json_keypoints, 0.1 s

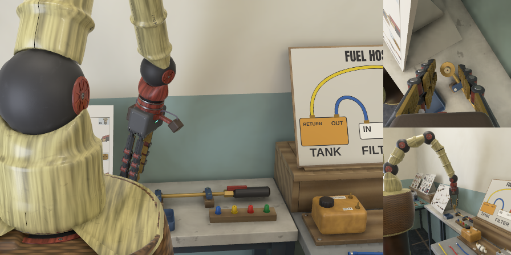R 594 -77 107, 12 24 -96, 89 -46 -1, 42. Camera -774 -200 748, 93 -1 -36, -2 -100 -1
{"arm": {"points": [579.8, -105.3, 222.4, 566.2, -62.6, 106.8, 621.3, -91.1, 106.4]}}

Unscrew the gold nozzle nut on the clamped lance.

{"arm": {"points": [579.0, -105.2, 217.0, 566.0, -62.7, 101.3, 621.0, -91.3, 101.2]}}
